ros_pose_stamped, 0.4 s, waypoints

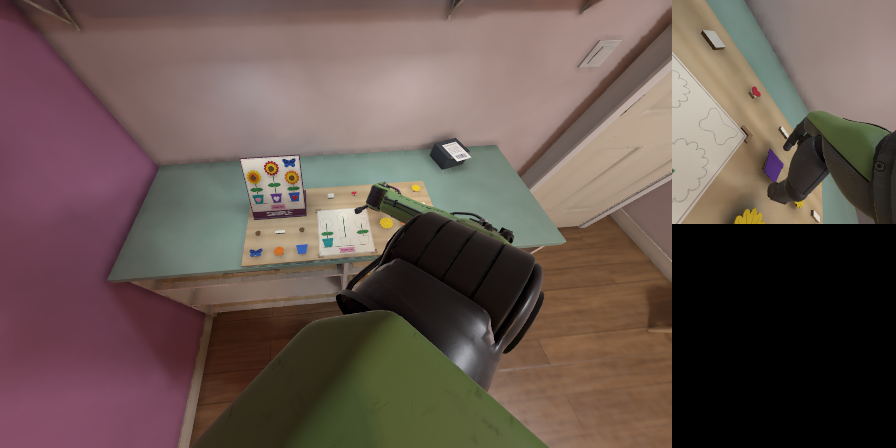R 348 -581 40, -24 -34 -91, 76 -65 4, 36, tips 15 12 124, 15 82 125, 7 44 74, -10 40 66. Base. Head -46 57. Camera 98 -51 756, 37 -39 -84, -72 -69 0
pose: {position: {x: 0.3475, y: -0.5808, z: 0.0404}, orientation: {x: 0.889, y: 0.407, z: -0.181, w: 0.106}}
gripper: {position: 0.0358}
thumb: {thumb_x: 0.0146, thumb_y: 0.0122, thumb_z: 0.1242}
index: {index_x: 0.0148, index_y: 0.0818, index_z: 0.1253}
middle: {middle_x: 0.0065, middle_y: 0.0440, middle_z: 0.0737}
ring: {ring_x: -0.0099, ring_y: 0.0400, ring_z: 0.0660}
base: {forward: 0.0000, left: 0.0000, turn_left: 0.000}
head: {pan: -0.807, tilt: 1.003}

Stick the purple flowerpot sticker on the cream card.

pose: {position: {x: 0.3474, y: -0.5810, z: 0.0246}, orientation: {x: 0.893, y: 0.403, z: -0.178, w: 0.096}}
gripper: {position: 0.0163}
thumb: {thumb_x: 0.0146, thumb_y: 0.0252, thumb_z: 0.1242}
index: {index_x: 0.0148, index_y: 0.0679, index_z: 0.1253}
middle: {middle_x: 0.0065, middle_y: 0.0436, middle_z: 0.0733}
ring: {ring_x: -0.0099, ring_y: 0.0400, ring_z: 0.0661}
